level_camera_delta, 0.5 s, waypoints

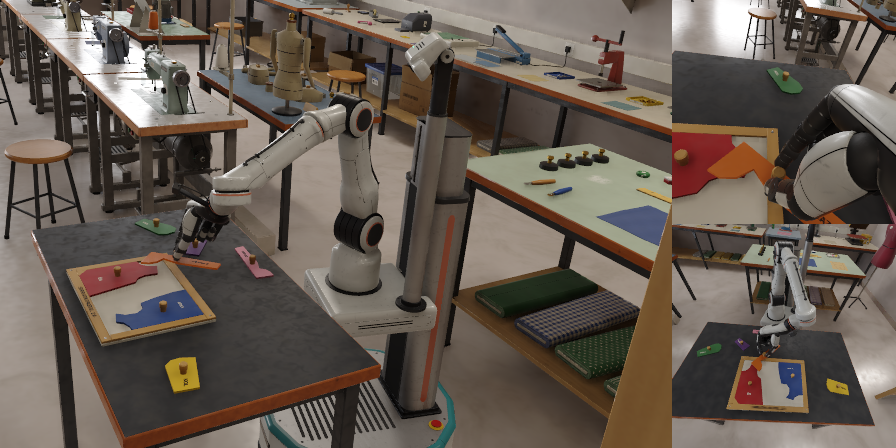R -338 825 1639, -41 91 -4, -17 -3 99, 2, tips 22 50 177, 22 85 178, 9 62 97, -14 59 86, -31 57 78. Base. Camera 1711, 3 40 92, 100 -8 0

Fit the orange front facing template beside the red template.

R483502505500542500498t501504499i500497499m500500500r500500500l500500500 B500500500
